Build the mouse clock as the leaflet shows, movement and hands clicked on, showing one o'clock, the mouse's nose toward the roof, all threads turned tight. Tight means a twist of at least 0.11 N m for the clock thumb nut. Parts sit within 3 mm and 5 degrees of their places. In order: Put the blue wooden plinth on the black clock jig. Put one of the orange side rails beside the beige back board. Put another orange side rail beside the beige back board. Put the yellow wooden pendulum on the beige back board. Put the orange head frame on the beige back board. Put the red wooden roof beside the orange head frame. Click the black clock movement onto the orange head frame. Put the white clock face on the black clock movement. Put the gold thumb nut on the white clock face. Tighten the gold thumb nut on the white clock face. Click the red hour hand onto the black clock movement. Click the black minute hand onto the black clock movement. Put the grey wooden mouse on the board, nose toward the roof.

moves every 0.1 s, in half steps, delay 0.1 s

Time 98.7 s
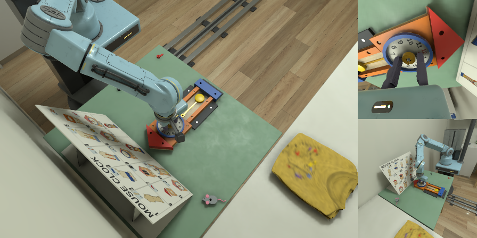C563 R492706345501600500426500433033e420621368

hold
R501500502500506500500
R499500506500544500500e519470521
R497500512500584498500e541442543
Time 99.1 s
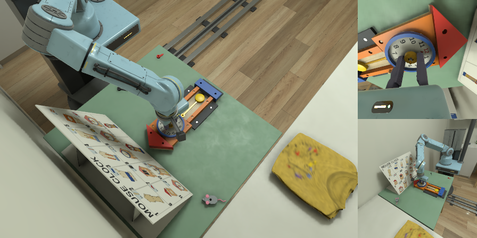C563 R493706346501600500424500435026e421620368

R497500514500602498500e554436557
R499500514500606498500e558444558
R501500513500606498500e545462544
R503500513500608498500
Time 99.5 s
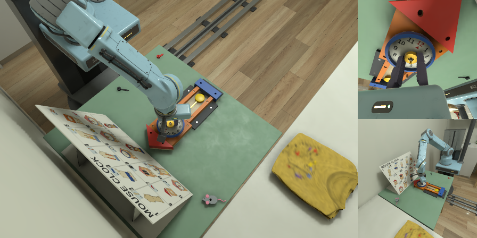C563 R492707348501600500400500499026e432608379

R507498514500608498500
R509498513500608498500
R510498511499610498500
R513498507499612498500
